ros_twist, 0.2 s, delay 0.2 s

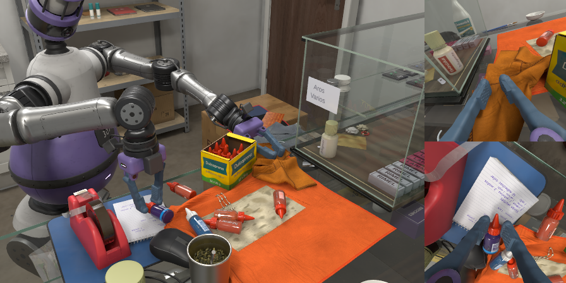R 521 -494 47, 6 -5 -100, 54 84 -1, 20. L 758 -194 20, 79 -54 -28, -56 -83 0, 16. Camera 806 -1128 564, -20 85 -48, 97 22 -1

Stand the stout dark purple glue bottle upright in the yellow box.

right_twist: {linear: {x: 0.000, y: 0.000, z: 0.000}, angular: {x: 0.00, y: 0.00, z: 0.00}}
right_gripper: {position: 0.014}
left_twist: {linear: {x: 0.000, y: 0.000, z: 0.000}, angular: {x: 0.00, y: 0.00, z: 0.00}}
left_gripper: {position: 0.016}
